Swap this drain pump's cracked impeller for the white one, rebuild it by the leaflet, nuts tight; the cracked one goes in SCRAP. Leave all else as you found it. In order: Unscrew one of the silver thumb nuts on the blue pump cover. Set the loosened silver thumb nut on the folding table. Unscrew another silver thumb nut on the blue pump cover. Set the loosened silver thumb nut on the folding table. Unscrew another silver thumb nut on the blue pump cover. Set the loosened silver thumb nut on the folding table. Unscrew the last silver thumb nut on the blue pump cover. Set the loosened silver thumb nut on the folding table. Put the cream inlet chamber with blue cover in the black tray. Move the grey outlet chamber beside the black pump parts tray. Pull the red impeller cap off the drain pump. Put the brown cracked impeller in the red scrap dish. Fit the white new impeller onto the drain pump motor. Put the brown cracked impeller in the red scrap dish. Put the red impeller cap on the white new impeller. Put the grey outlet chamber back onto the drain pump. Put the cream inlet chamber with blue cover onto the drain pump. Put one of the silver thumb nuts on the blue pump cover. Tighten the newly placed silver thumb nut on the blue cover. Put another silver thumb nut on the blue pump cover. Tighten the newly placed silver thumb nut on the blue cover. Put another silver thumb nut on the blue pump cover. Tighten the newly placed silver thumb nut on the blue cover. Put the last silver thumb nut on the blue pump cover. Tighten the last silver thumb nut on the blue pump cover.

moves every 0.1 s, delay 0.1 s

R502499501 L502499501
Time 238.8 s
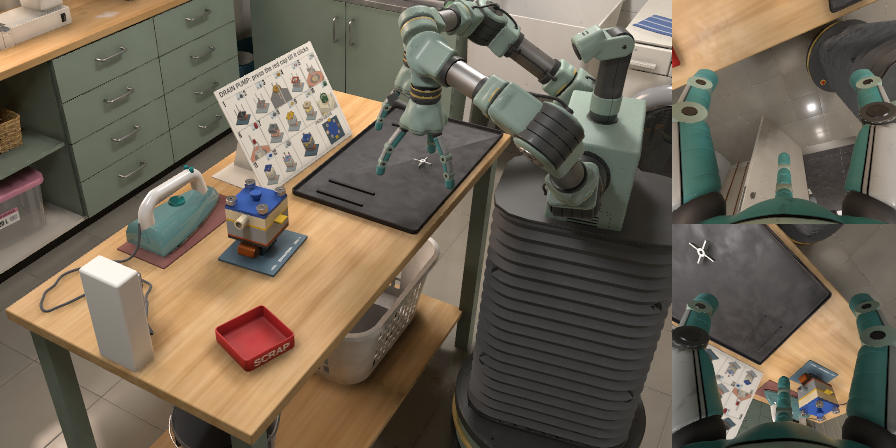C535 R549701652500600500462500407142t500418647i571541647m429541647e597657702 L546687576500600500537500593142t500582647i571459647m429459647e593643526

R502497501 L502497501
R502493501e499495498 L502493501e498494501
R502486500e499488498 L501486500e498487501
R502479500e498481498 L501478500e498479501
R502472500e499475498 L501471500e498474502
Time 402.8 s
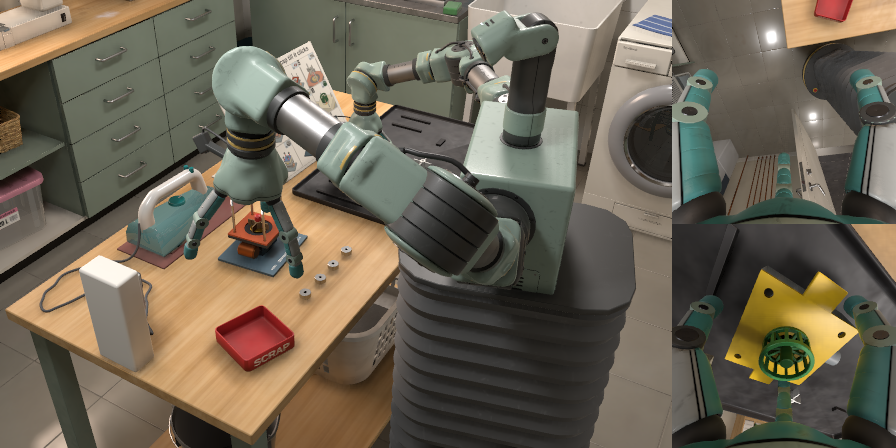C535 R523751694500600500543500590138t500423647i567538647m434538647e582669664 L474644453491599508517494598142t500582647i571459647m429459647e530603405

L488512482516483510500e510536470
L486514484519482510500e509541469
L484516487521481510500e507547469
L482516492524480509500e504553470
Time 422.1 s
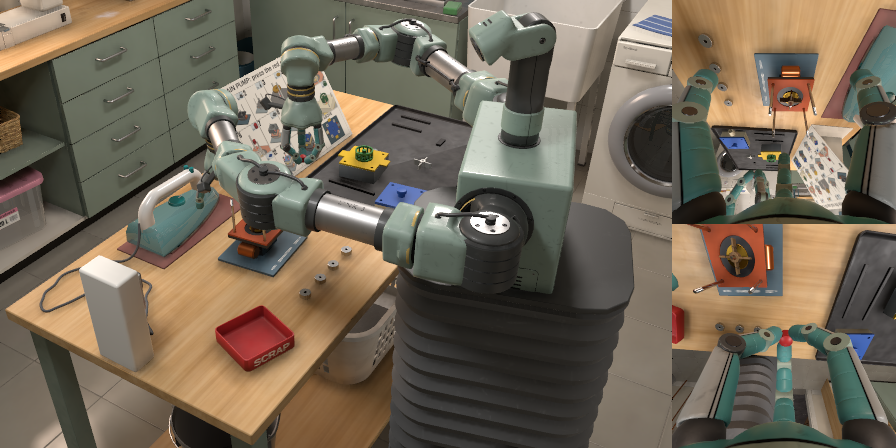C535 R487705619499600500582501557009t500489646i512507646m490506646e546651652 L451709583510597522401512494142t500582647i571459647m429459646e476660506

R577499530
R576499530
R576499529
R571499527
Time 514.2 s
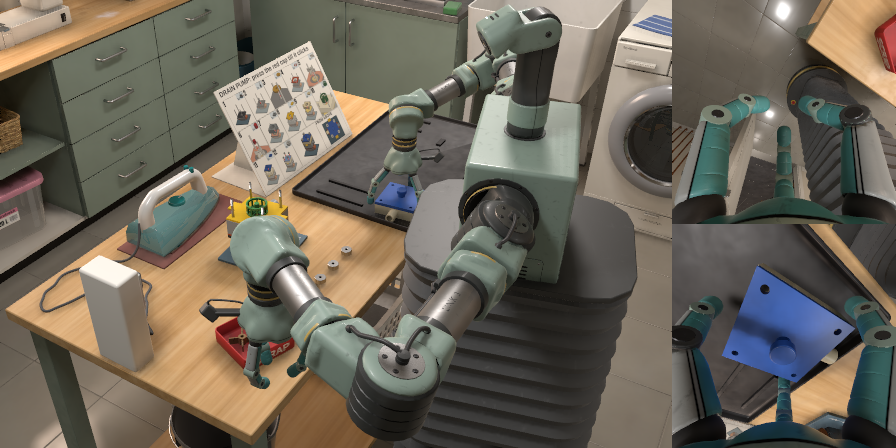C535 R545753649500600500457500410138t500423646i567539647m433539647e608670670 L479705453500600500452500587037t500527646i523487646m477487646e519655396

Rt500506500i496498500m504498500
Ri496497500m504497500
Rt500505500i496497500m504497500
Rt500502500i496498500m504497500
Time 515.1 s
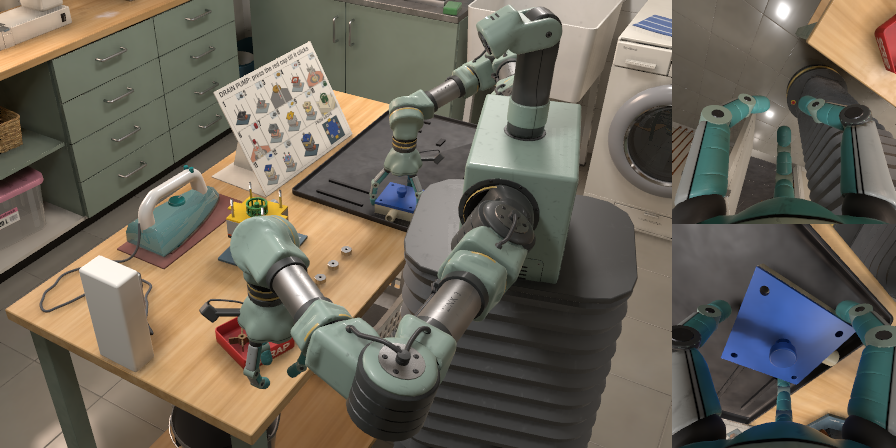C535 R545754649500600500457500410120t500431647i559534647m441534647e608671670 L479705453500600500452500587037t500527646i523487646m477487646e519655396

Rt500503500m499500500
Rt500503500
Rt500503500
hold
Rt500502500
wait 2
Ri494497501m506497501
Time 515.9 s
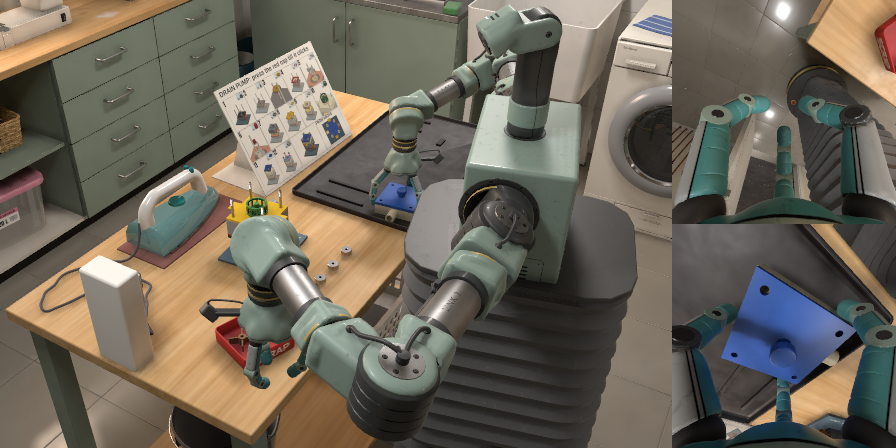C535 R545754649500600500457500410117t500438647i560534647m441534646e608671670 L479705453500600500452500587037t500527646i523487646m477487646e519655396

Rt500512501i479488502m521489501
Rt500501500i499500500m501500500
Rt500499500i496498500m505498500
Rt500513500i477488500m523488500
Rt500528498i459478496m541478495
Rt500534495i452474491m548474490
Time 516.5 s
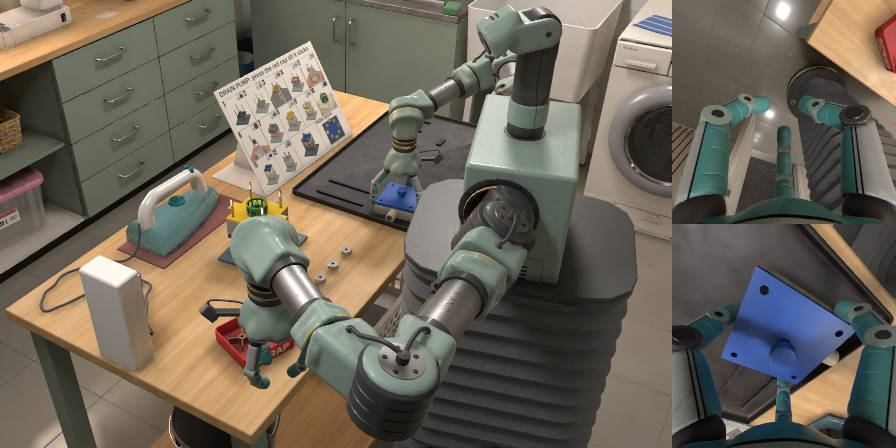C535 R545754649500600500457500410112t500440647i558532647m443532647e608671670 L479705453500600500452500587037t500527646i523487646m477487646e519655396

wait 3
Ri452476491
hold
hold
R501494499
R500489499
R497477498m548476490
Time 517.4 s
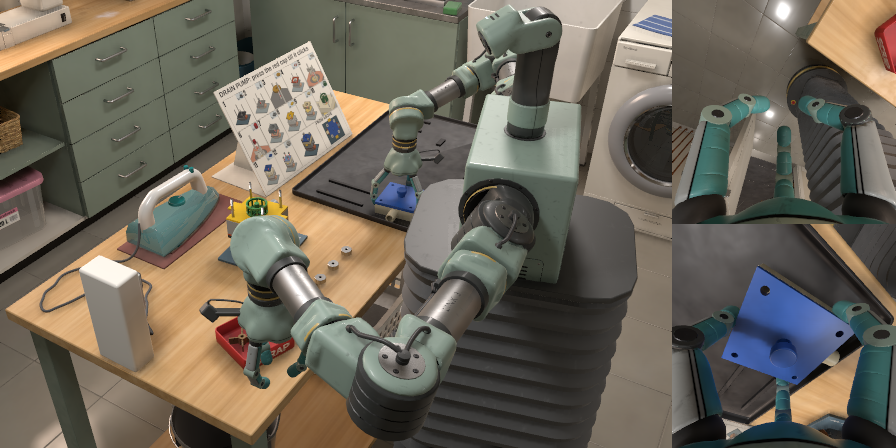C535 R545754649500600500457500410108t500442647i557531647m444530647e608671670 L479705453500600500452500587037t500527646i523487646m477487646e519655396

R492466495
R481454490
R468446483
R453442476
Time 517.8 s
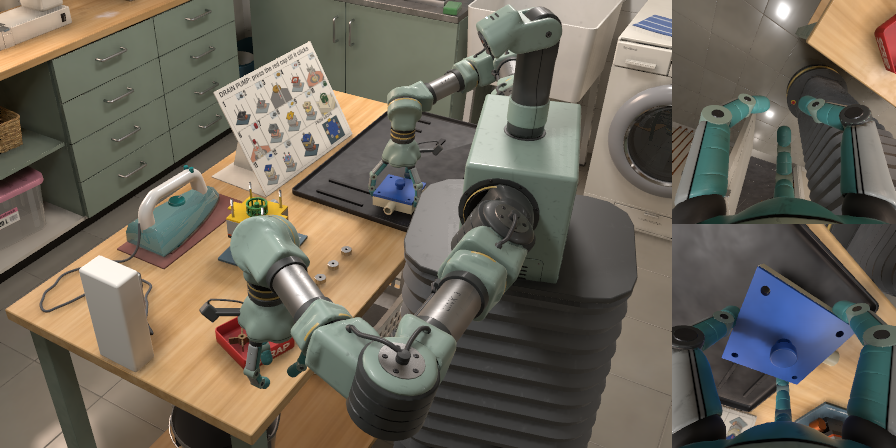C535 R543746648499600500457500410108t500442647i557531647m444530647e607669670 L479705453500600500452500587037t500527646i523487646m477487646e519655396

R441440470e429513501
R434439466m548477490
R431439464
R430445463
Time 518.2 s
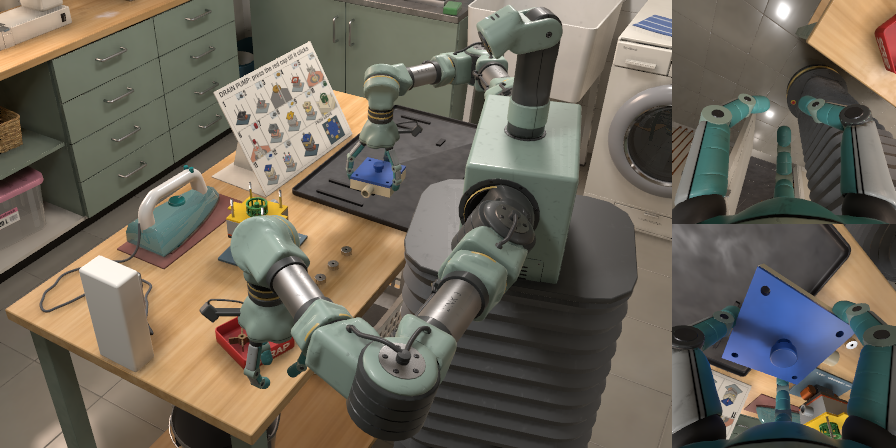C535 R526728640499600500457499410108t500442647i557531647m444530647e590673671 L479705453500600500452500587037t500527646i523487646m477487646e519655396

R430453463
R430465463501501500500
R430477463
R430487464
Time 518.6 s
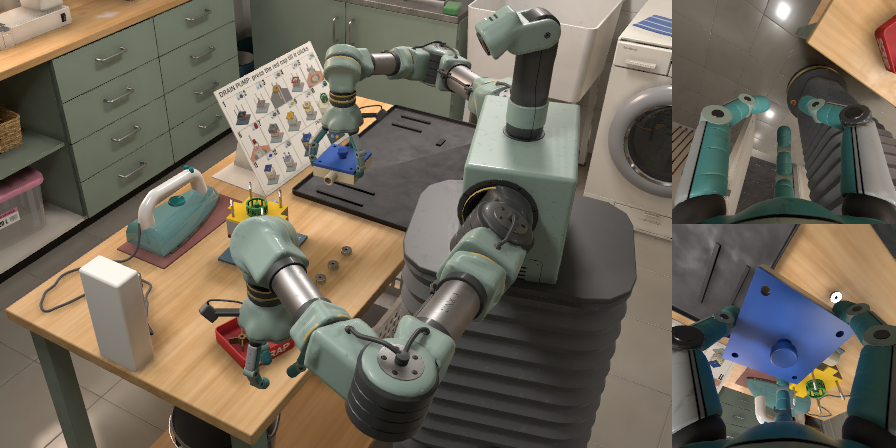C535 R504714629500600500457500410108t500442647i557531647m444530647e562671666 L479705453500600500452500587037t500527646i523487646m477487646e519655396

R430493464i451477491m549478490
R430496465
R431497465
R435498467
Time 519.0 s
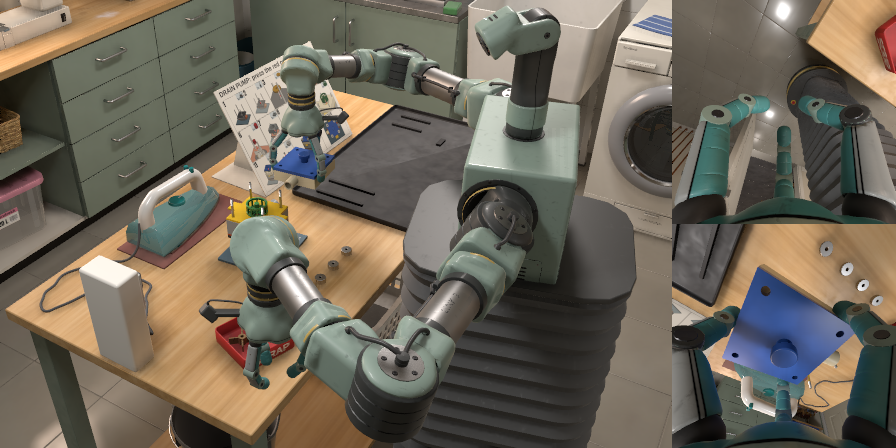C535 R482711618500600500457501410108t500443647i557532647m444531647e540668654 L479705453500600500452500587037t500527646i523487646m477487646e519655396

R442499470
R454501476
R467504483
R481507491
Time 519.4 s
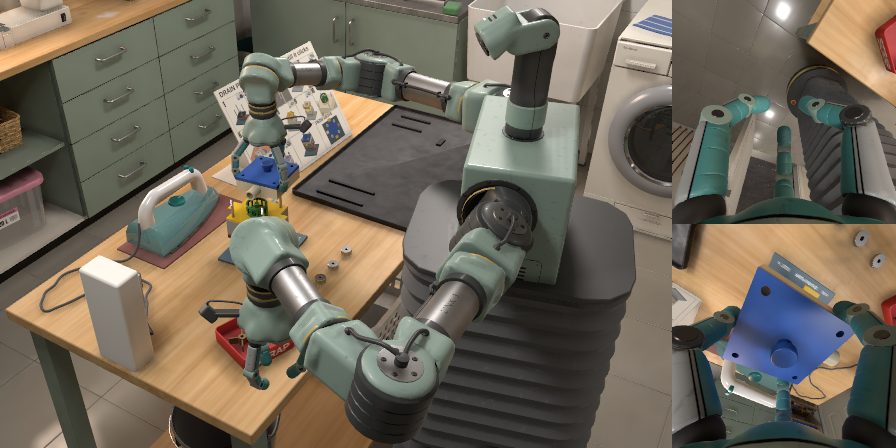C535 R463711608501600501457501410108t500443647i557532647m444531647e524666640 L478705453500600500452500587037t500527646i523487646m477487646e519655396

R492509496
R498507500
hold
hold
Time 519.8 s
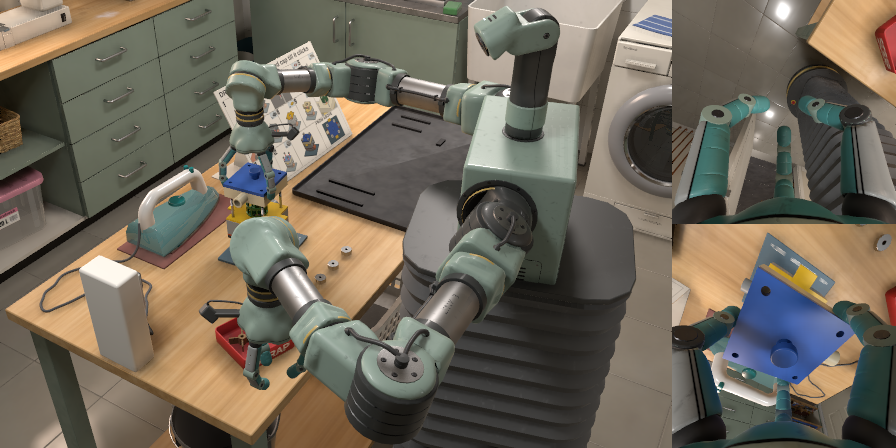C535 R458714606500600501456501410108t500443647i557532647m444531647e521667636 L479705453500600500452500587037t500527646i523487646m477487646e519655396

hold
hold
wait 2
R503498501
Rt500530496i450478491m550479490
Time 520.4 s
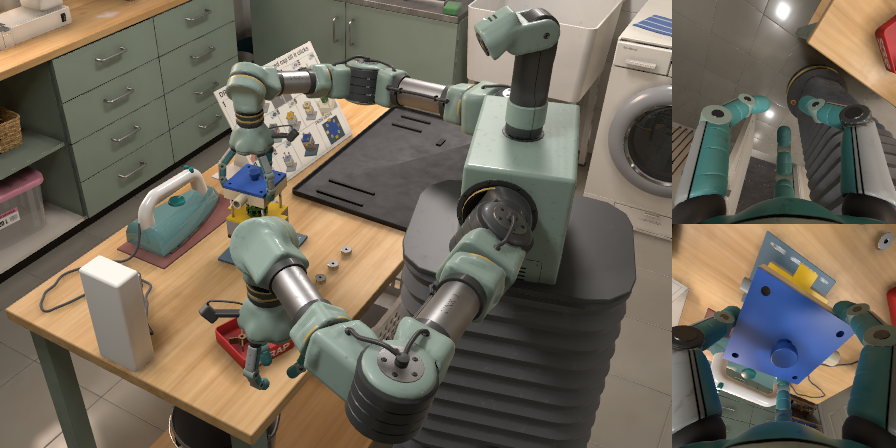C535 R458714606500600501457500410108t500443647i557532647m444531647e521667636 L479705453500600500452500587037t500527646i523487646m477487646e519655396

hold
R502498501
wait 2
R502499501
R502501502
R503503502
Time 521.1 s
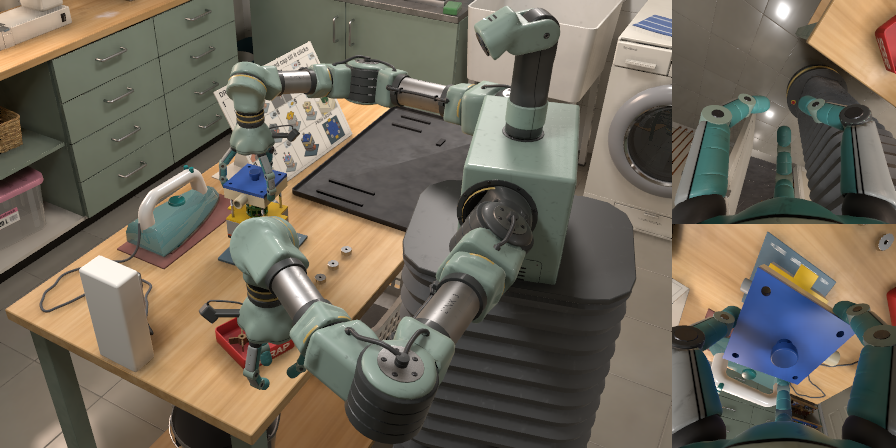C535 R458714606500600501457500410108t500443647i557532647m444531647e521667636 L479705453500600500452500587037t500527646i523487646m477487646e519655396

R502505502
R502505501
R502505501
R502505501
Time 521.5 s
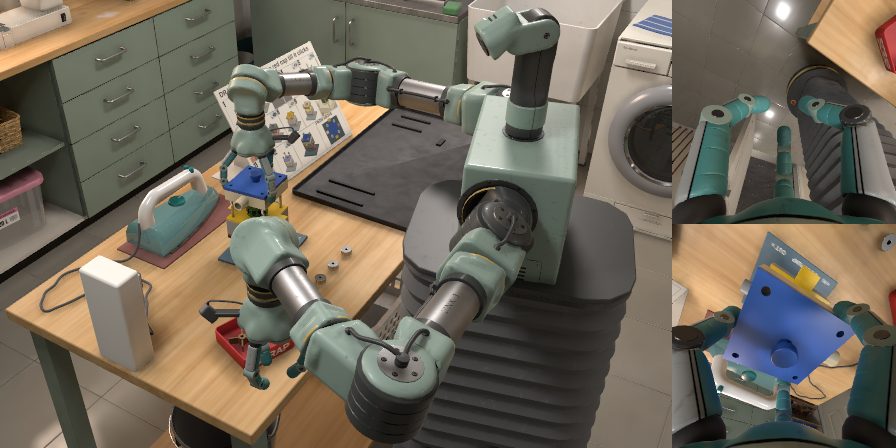C535 R458716606500600501457500410108t500443647i557532647m444531647e521669636 L479705453500600500452500587037t500527646i523487646m477487646e519655396

R502507501
R502498501
R502498500500500500500
hold
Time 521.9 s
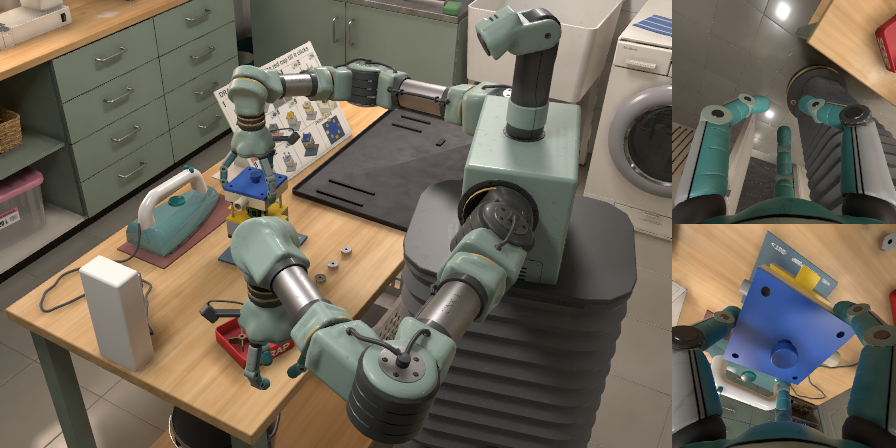C535 R458716606499600500457500410108t500443647i557532647m444531647e521669636 L479705453500600500452500587037t500527646i523487646m477487646e519655396

hold
Rt500529496i449478490
hold
hold
R501498501
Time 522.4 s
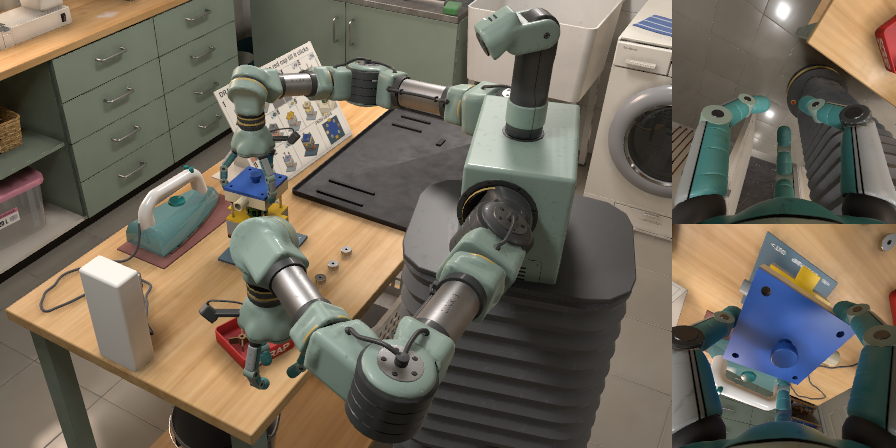C535 R458716606500600500457500410108t500443647i557532647m444531647e521669636 L479705453500600500452500587037t500527646i523487646m477487646e519655396

R501498503
hold
R501498504
R501498502m551479489
R502498499
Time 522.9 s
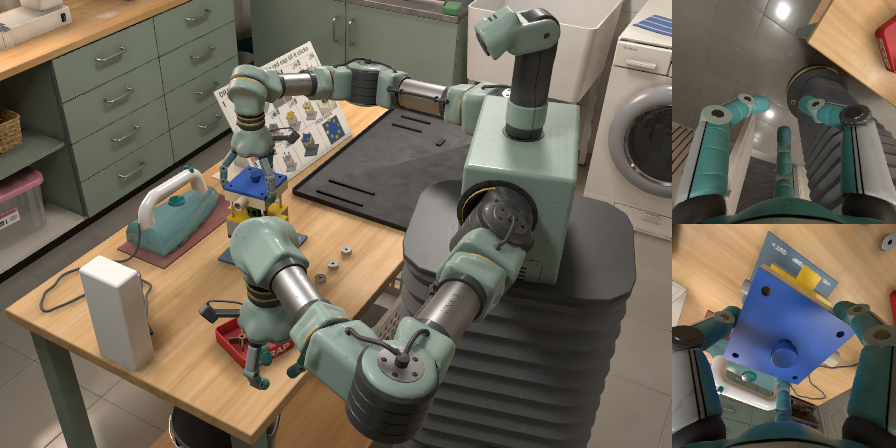C535 R458716607500600500457500410108t500443647i557532647m444531647e521669636 L479705453500600500452500587037t500527646i523487646m477487646e519655396

R503498496
R504498495
hold
R504498500
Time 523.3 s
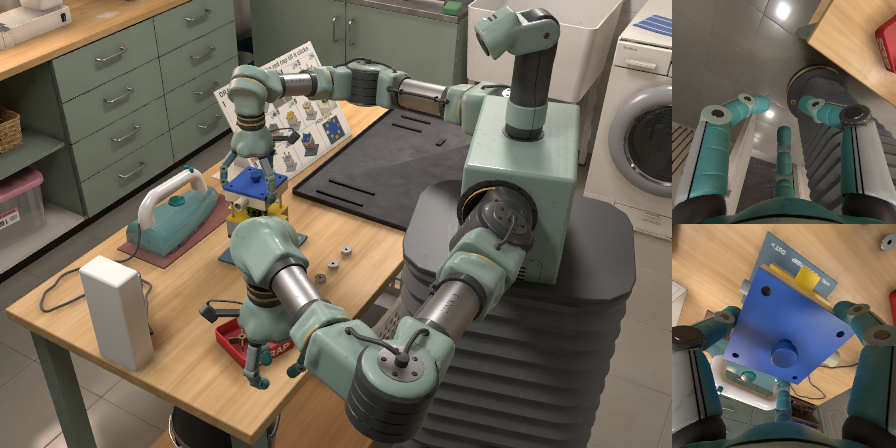C535 R458716606499600500457500410108t500443647i557532647m444531647e521669636 L479705453500600500452500587037t500527646i523487646m477487646e519655396

R504498503
R504498504
R502498503
R499498501
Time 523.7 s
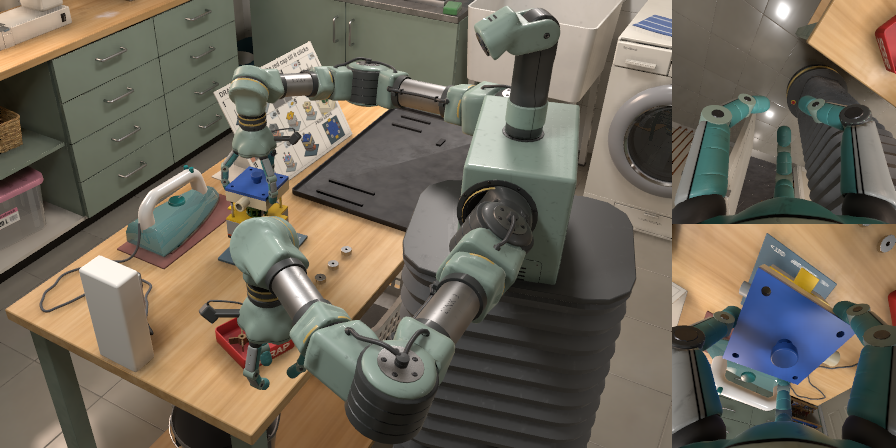C535 R459716606499600500457500410108t500443647i557532647m444531647e522669637 L479705453500600500452500587037t500527646i523487646m477487646e519655396

R497498500
R496498499
Rt500528497i449479491m552479489
R502498501
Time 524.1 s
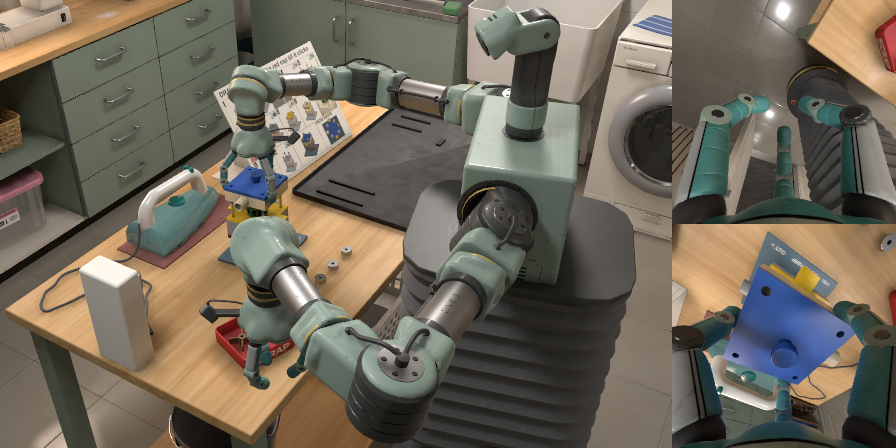C535 R458716606500600500457500410108t500443647i557532647m444531647e521669636 L479705453500600500452500587037t500527646i523487646m477487646e519655396

R504498501
hold
hold
hold
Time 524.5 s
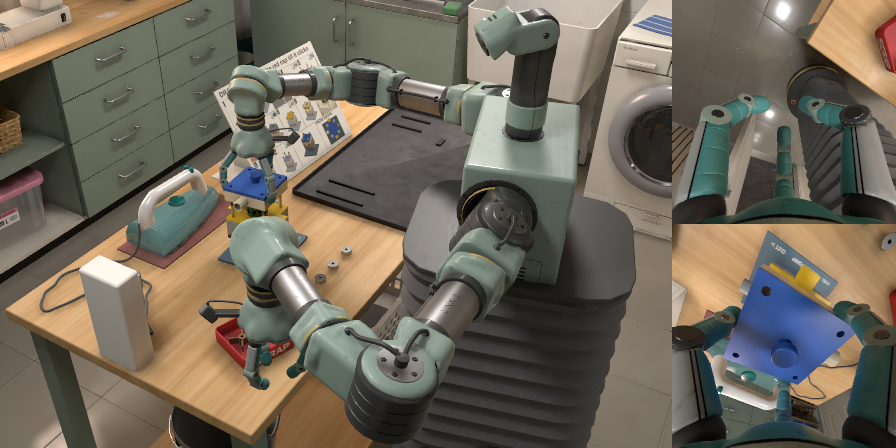C535 R458716606499600500457500410108t500443647i557532647m444532647e521669636 L479705453500600500452500587037t500527646i523487646m477487646e519655396

Rt500527496i448479490m551479489
hold
R502499501
R502501501
R502503501
R502505501m551480490
R502507501
R502498501
hold
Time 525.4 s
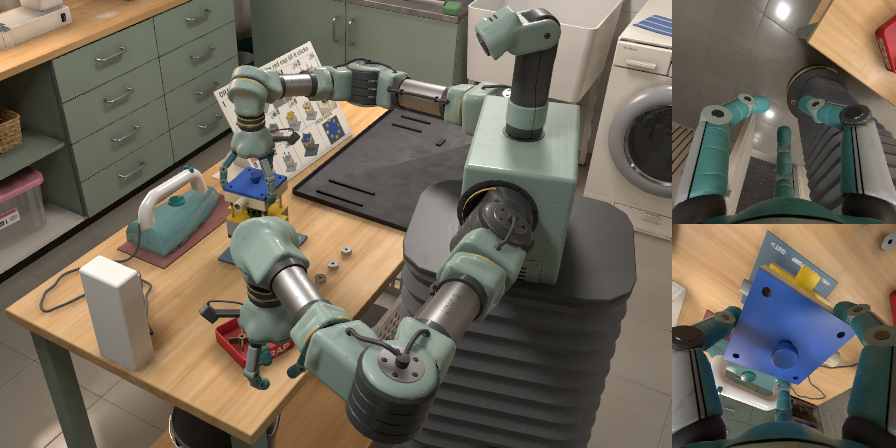C535 R458717606499600500457500410108t500444647i557533647m444532647e521669636 L479705453500600500452500587037t500527646i523487646m477487646e519655396

Ri449479491
hold
hold
hold
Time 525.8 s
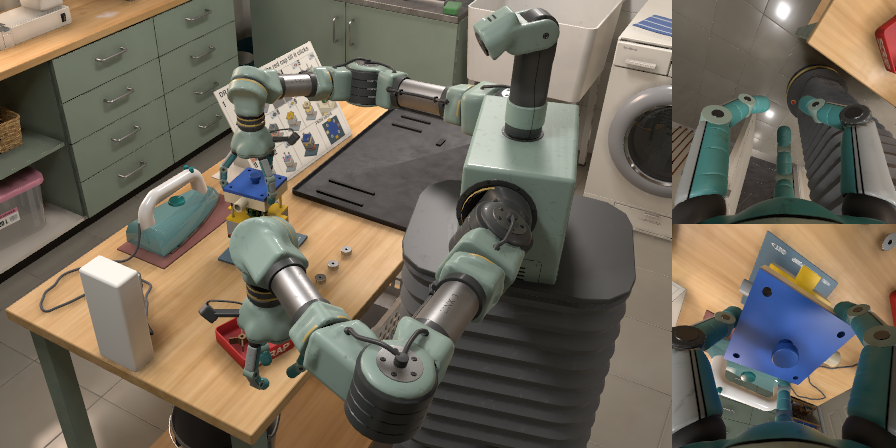C535 R458717606499600500457500410108t500444647i557533647m444532647e521669636 L478705453500600500452500587037t500527646i523487646m477487646e519655396

hold
R502499501
R502500501
R502501501
R502502501
R502502500
hold
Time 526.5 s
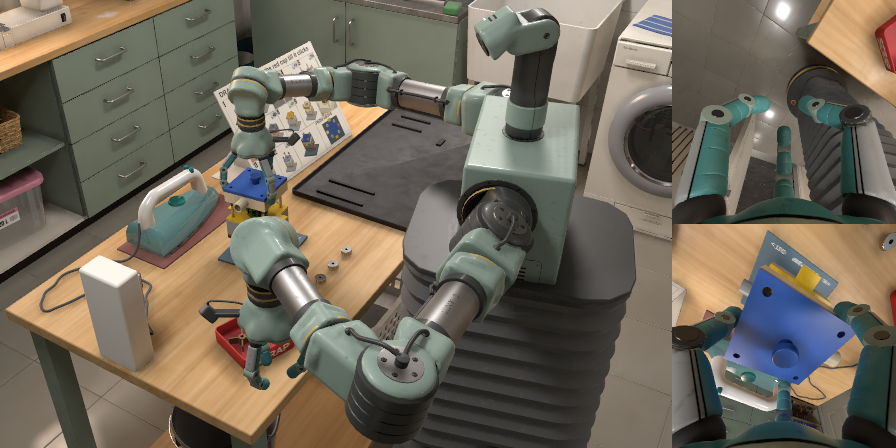C535 R458717606499600500457500410108t500444647i557533647m444532647e522669636 L479705453500600500452500587037t500527646i523487646m477487646e519655396

R502500500
R502500501t500525497i448480491
R502500501
R502501501
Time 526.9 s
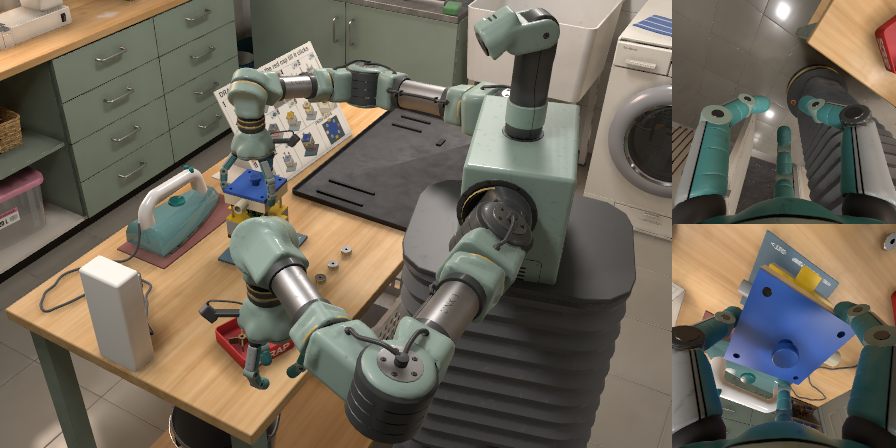C535 R458718606499600500457500410108t500444647i557533647m444532647e522670636 L479705453500600500452500587037t500527646i523487646m477487646e519655396

R502501501
R502501501
R502501501
R502501501
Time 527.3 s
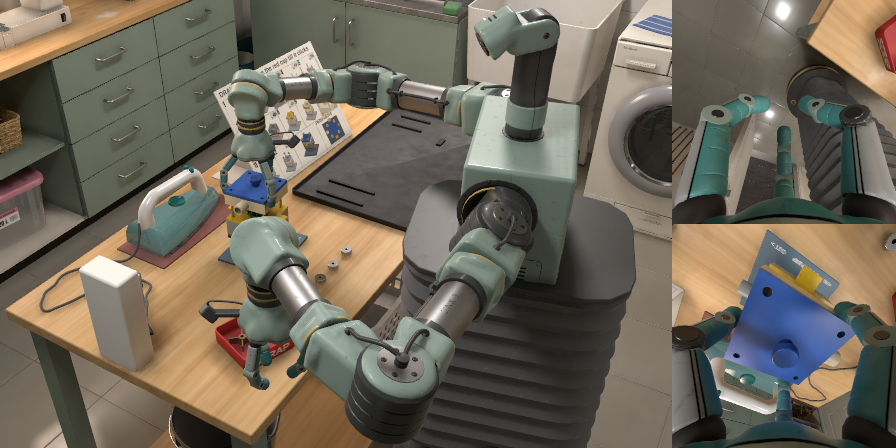C535 R458719606499600500457500410108t500444647i557533647m444532647e522670636 L479705453500600500452500587037t500527646i523487646m477487646e519655396

R502501501
R502501500
R502501500
R502502500
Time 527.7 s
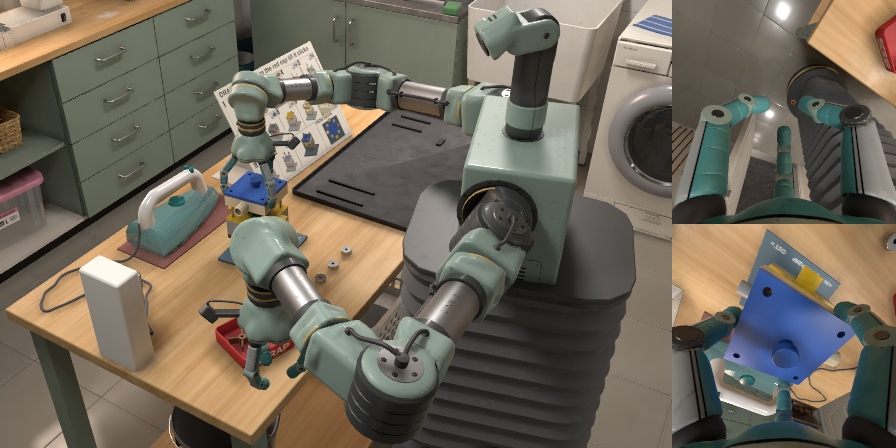C535 R458719606499600500457500410108t500444647i557533647m444532647e522671636 L479705453500600500452500587037t500527646i523487646m477487646e519655396

hold
R502501501
R502501501
R502501501
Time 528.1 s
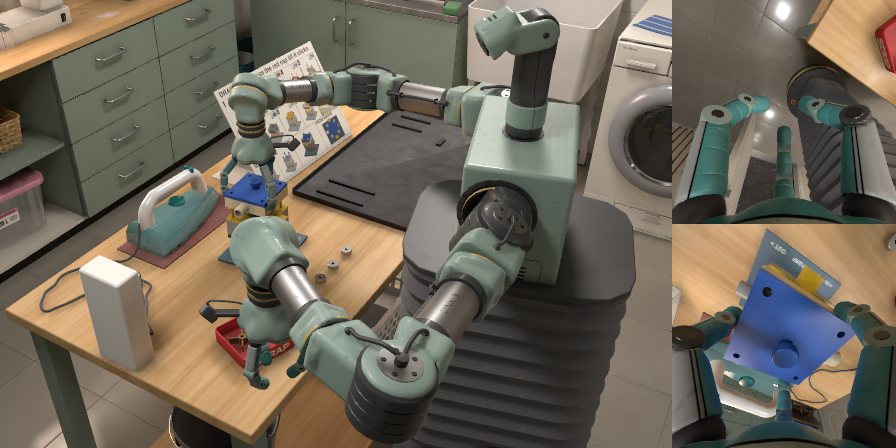C535 R458720606499600500457500410108t500444647i557533647m444532647e522671636 L479705453500600500452500587037t500527646i523487646m477487646e519655396

Rt500524497i447480490m552480490
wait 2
R502499501
R503499501
R503498500
R502497500
R501497500m551481490
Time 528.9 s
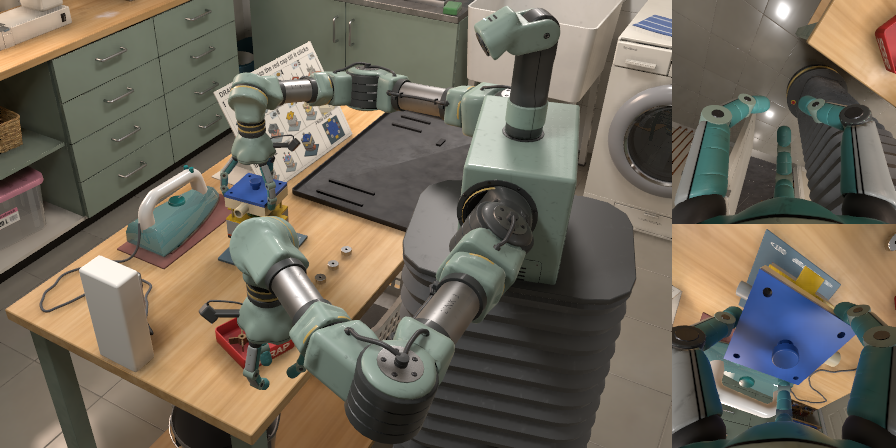C535 R458720606499600500457500410108t500444647i557533647m444532647e522671636 L478705453500600500452500587037t500527646i523487646m477487646e519655396

R501498501
R502499501i448480490m552481489
R502500501
R502501501
hold
R501501500
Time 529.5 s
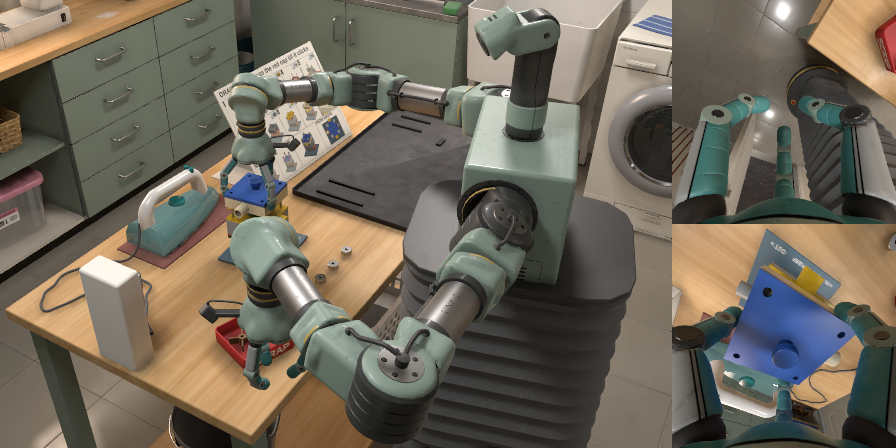C535 R458720606499600500457500410108t500444647i557533647m444533647e522671636 L479705453500600500452500587037t500527646i523487646m477487646e519655396

hold
R501499501
hold
R500498501
R501497502
R501498502
R502497502
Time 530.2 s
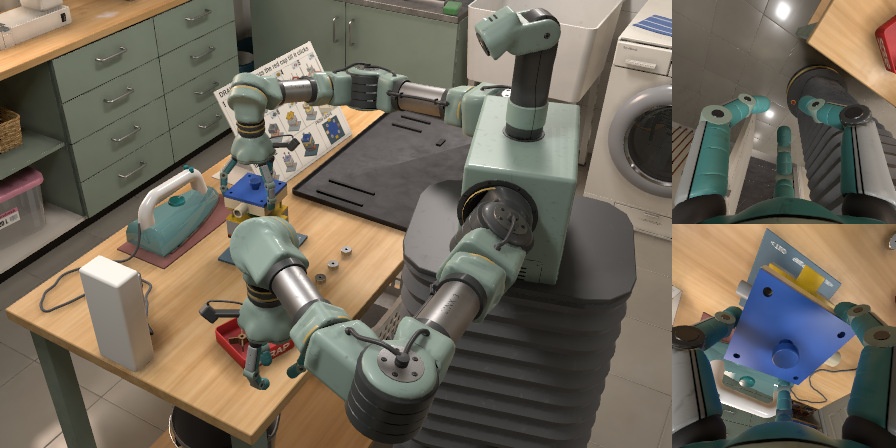C535 R458720606499600500457500410108t500444647i557533647m444533647e521671636 L478705453500600500452500587037t500527646i523487646m477487646e519655396

R504496501
R504497501
R504498501
R503500501
R502501501
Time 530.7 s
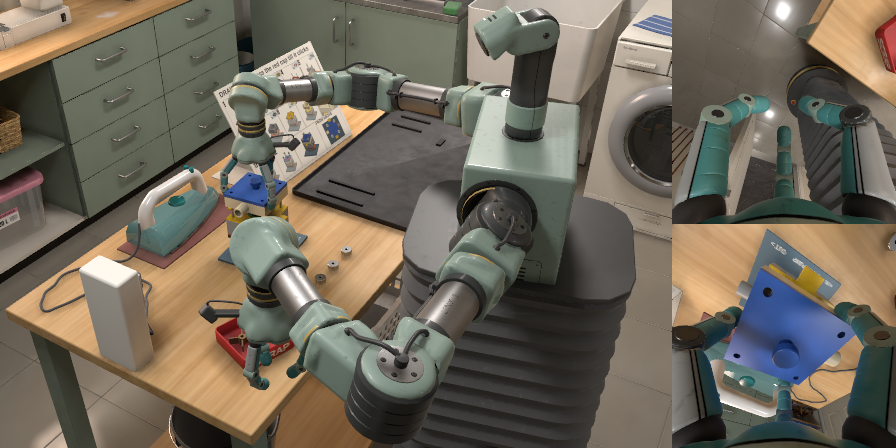C535 R458720606499600500457500410108t500444647i557534647m444533647e522671636 L478705453500600500452500587037t500527646i523487646m477487646e519655396

R502502501
R501502501
R502503501
Rt500522498i448481491m552481490
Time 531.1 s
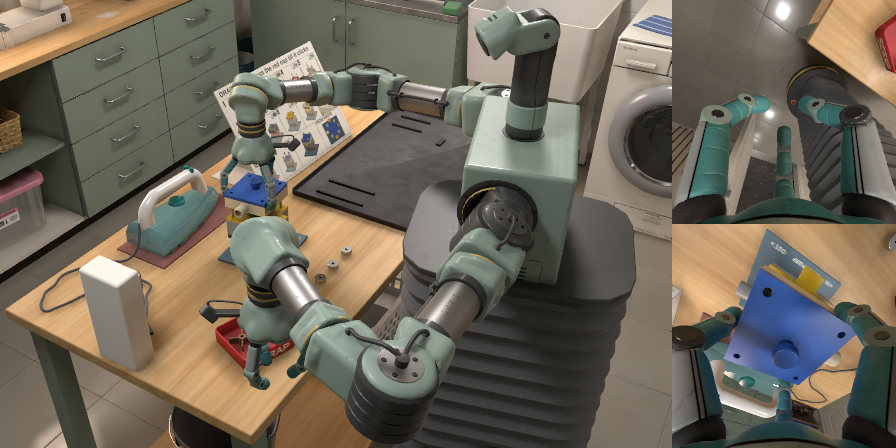C535 R458720606499600500457500410108t500444647i557534647m444533647e522671636 L479705453500600500452500587037t500527646i523487646m477487646e519655396

R502502501
R503501501
R502500500
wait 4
R503500500
R503499499
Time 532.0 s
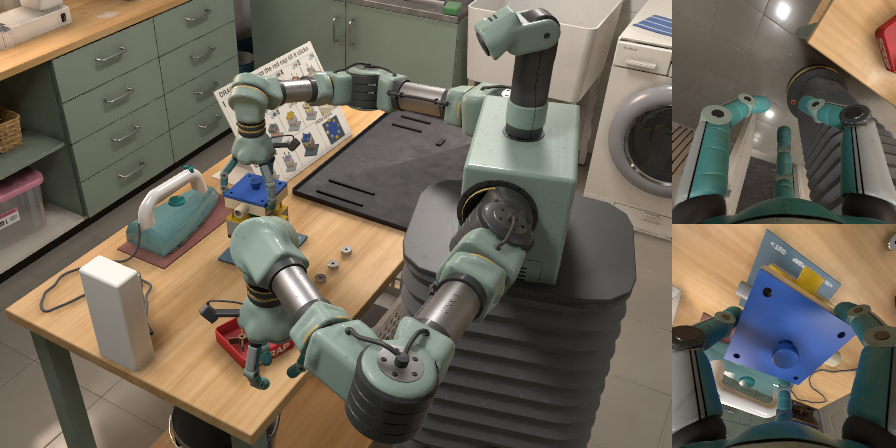C535 R458720606499600500457500410108t500444647i557534647m444533647e522671636 L479705453500600500452500587037t500527646i523487646m477487646e519655396

R503498498
Ri447481490m552482490
R503497498
R502497499
R502498500
R501499500
R502500500
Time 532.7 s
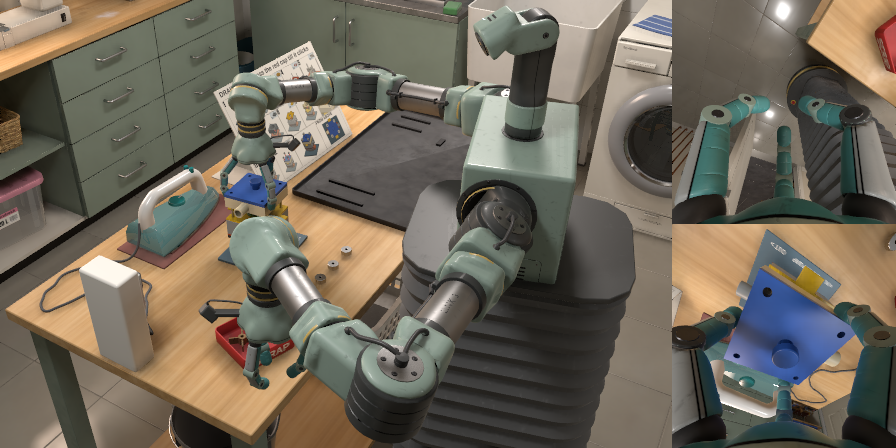C535 R458720606500600500457500410108t500444647i557533647m444533647e522671636 L478705453500600500452500587037t500527646i523487646m477487646e520655396

R502501500
R502502500
R501502499
hold
R501501500
hold
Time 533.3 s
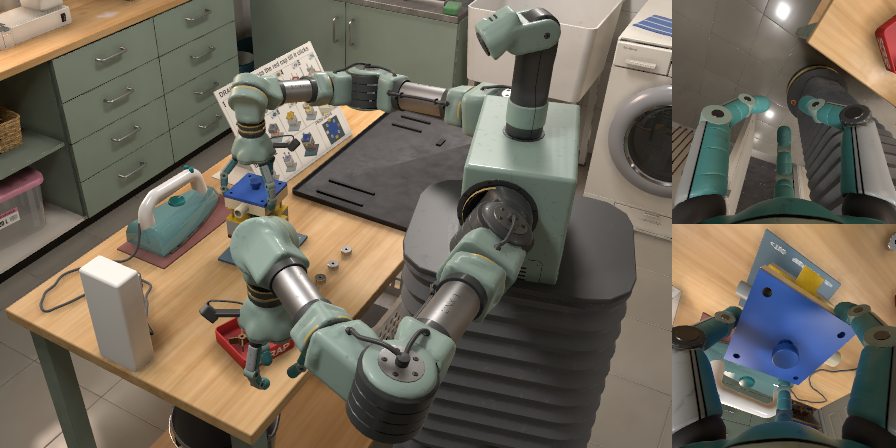C535 R458720606499600500457500410108t500444647i557533647m444533647e522671636 L479705453500600500452500587037t500527646i523487646m477487646e519655396

hold
R501500500
R500499499
R501499499
R501499500
R502499501
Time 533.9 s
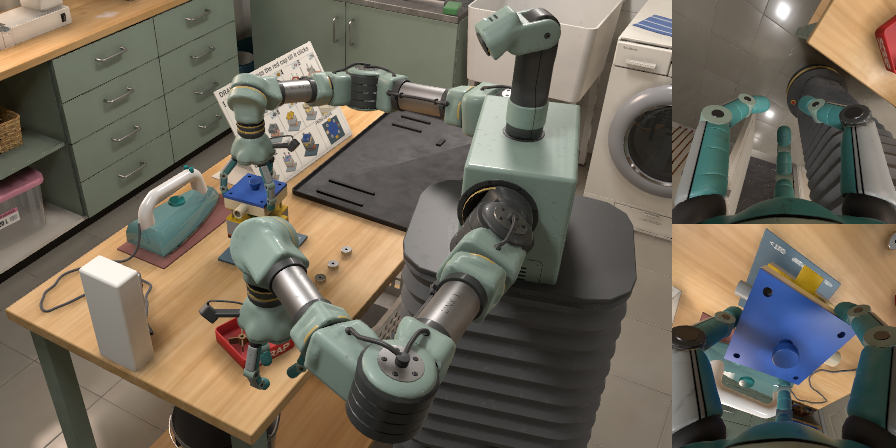C535 R458721606500600501457500410108t500444647i557533647m444533647e521671636 L479705453500600500452500587037t500527646i523487646m477487646e519655396

hold
R502499501
R502500501
R502501501500501500500
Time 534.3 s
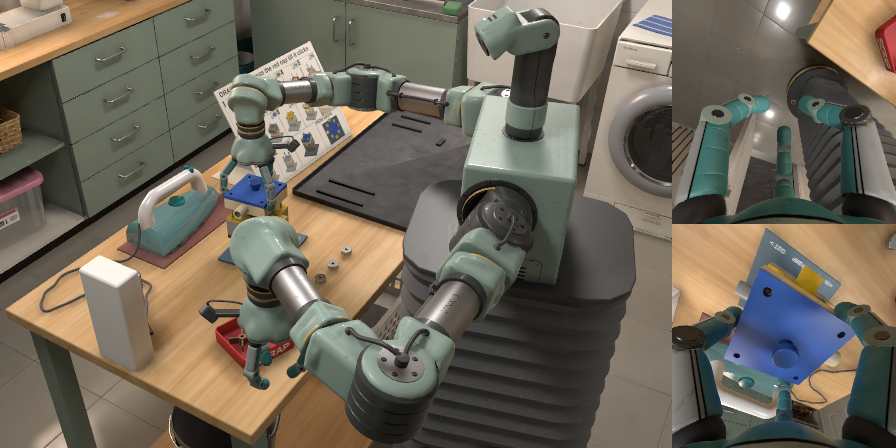C535 R458721606499600500457500410108t500444647i557534647m444533647e522672636 L479705453500600500452500587037t500527646i523487646m477487646e519655396

R501501501500501499500
R501501500t500521498i447482491m552483490
R501501500501501499500
R502501500501501499500
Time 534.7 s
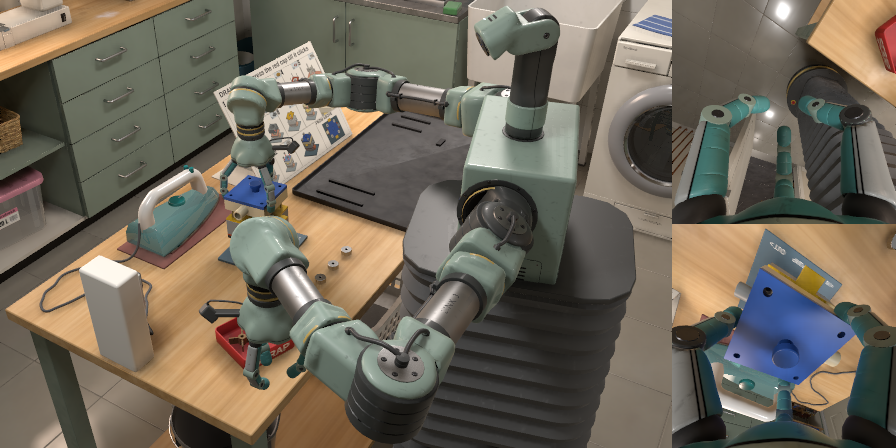C535 R458722606500600501456501410108t500444647i557534647m444533647e521672636 L479705453500600500452500587037t500527646i523487646m477487646e519655396

R502502500
R502502500500501499500
R502502500500501499500
R502502500501501499500
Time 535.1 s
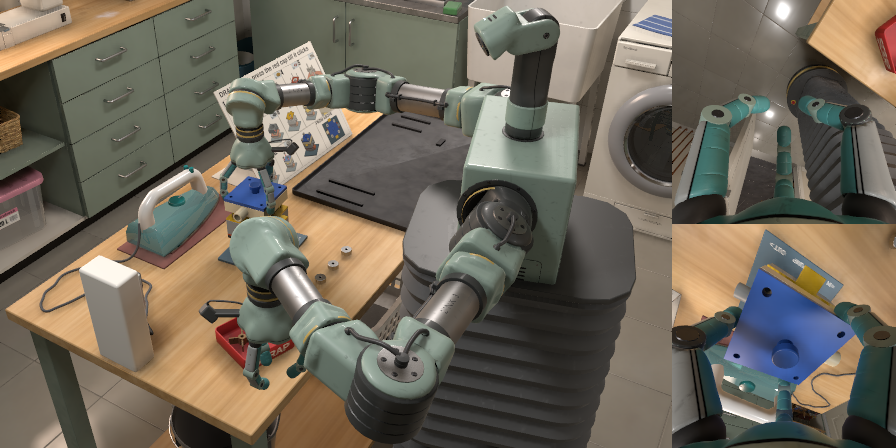C535 R458723606501600501455502411108t500444647i557534647m444533647e521672635 L479705453500600500452500587037t500527646i523487646m477487646e519655396

R502501500501501499500
R502501501
R502500501500500499500
R502501501500498499500
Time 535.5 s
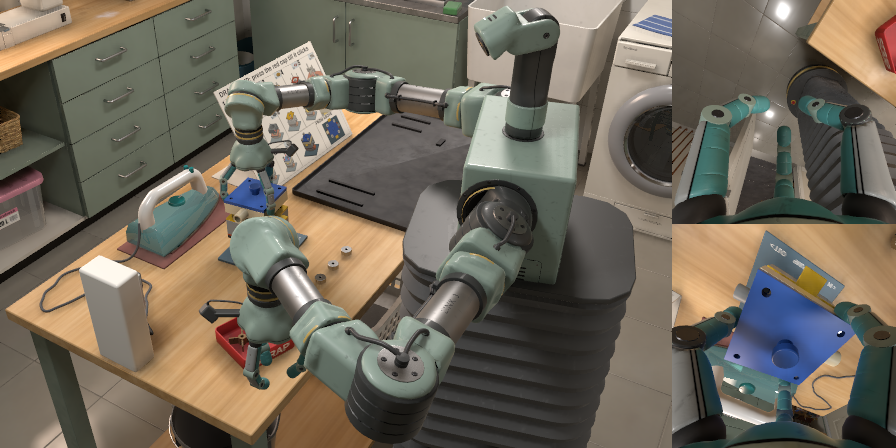C535 R458724606502600502455503411108t500444647i557534647m444533647e520672634 L479705453500600500452500587037t500527646i523487646m477487646e519655396

R502501501500497500500
R502500501500497500500
R502500501501497500500
hold
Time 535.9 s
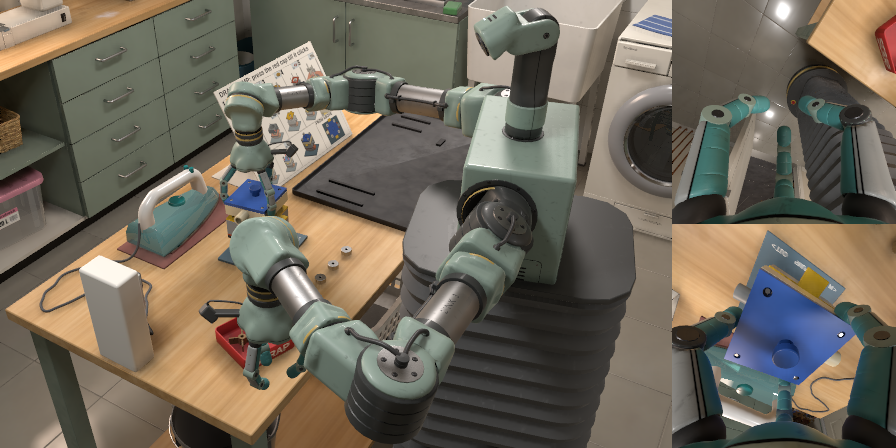C535 R458725606503600502458503410108t500444647i557534647m444533647e520672634 L479705453500600500452500587037t500527646i523487646m477487646e519655396

R502501500501500500500
R502501501500501500500
R502501501500503500500
R501501501499504500500
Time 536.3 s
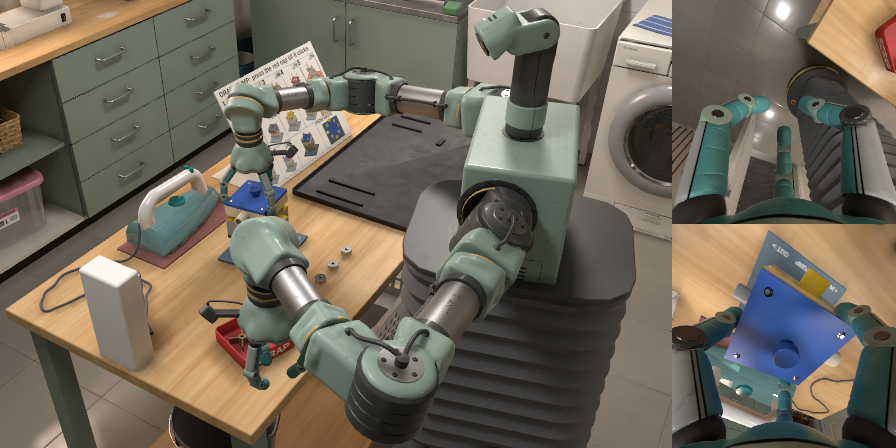C535 R458725606503600503458504410108t500445647i557534647m444533647e520673634 L479705453500600500452500587037t500527646i523487646m477487646e519655396

R501500501499504500500
R501501501500504500500
R502501501t500519498i446482490m553482489
R502502500500501499500
